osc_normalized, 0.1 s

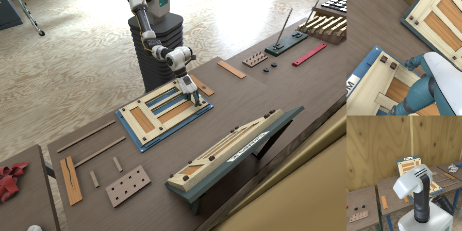R 625 -446 888, -1 0 -100, 97 -25 -1, 96, tips 15 -12 123, 23 102 125, 6 100 126, -10 40 66, -21 39 59. Base. Camera 987 -973 1560, -42 45 -79, 77 63 -6

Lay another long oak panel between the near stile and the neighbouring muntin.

[0.000, 0.003, 0.003, 0.000, 0.000, 0.000, -1.00, -0.001, 0.012, 0.001, -0.001, -0.021, 0.005, -0.002, -0.033, -0.001, 0.000, 0.000, 0.000, 0.000, 0.000, 0.000, 0.000, 0.000, 0.000]
